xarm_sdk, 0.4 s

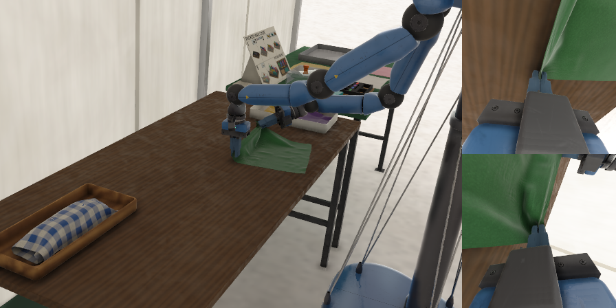R 628 -76 872, 70 62 -37, 4 47 88, 2. L 639 162 831, -6 -1 -100, -100 -3 6, 5. Base. Camera -31 1911 1632, 34 -85 -40, -92 -39 7
right.set_servo_cartesian([628.2, -75.9, 872.1, 112.6, 17.6, 138.8])
right.set_gripper_position(15)
left.set_servo_cartesian([639.4, 162.4, 831.4, 176.7, -0.4, -88.5])
left.set_gripper_position(42)
base.move(0.0, 0.0, 0.0)

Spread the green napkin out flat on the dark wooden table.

right.set_servo_cartesian([628.4, -78.9, 883.9, 105.7, 14.4, 129.1])
right.set_gripper_position(0)
left.set_servo_cartesian([639.6, 162.8, 829.0, 176.3, -0.3, -86.9])
left.set_gripper_position(3)
base.move(-0.1, 0.0, 0.0)
